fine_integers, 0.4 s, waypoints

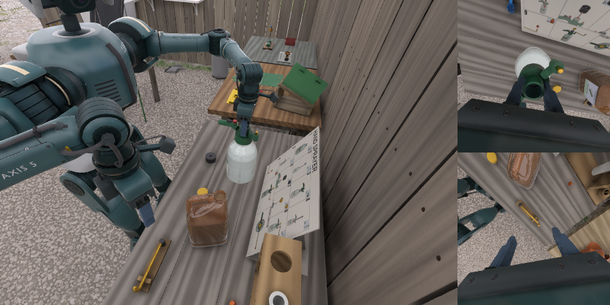R 358 -333 339, 0 1 -100, 86 -50 -1, 73. L 499 117 243, 0 0 -100, -1 -100 0, 37. Base. Camera 594 -553 746, -16 72 -68, 97 25 3
35823,-33321,33852,-27172,-15625,-18,7276,49864,11714,24338,31411,-109,-4,3716,0,0,0

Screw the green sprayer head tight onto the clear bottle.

35879,-33283,33865,-27173,-15624,-4,7276,49783,11753,23827,29282,-11145,-56,2796,-20,14,-5
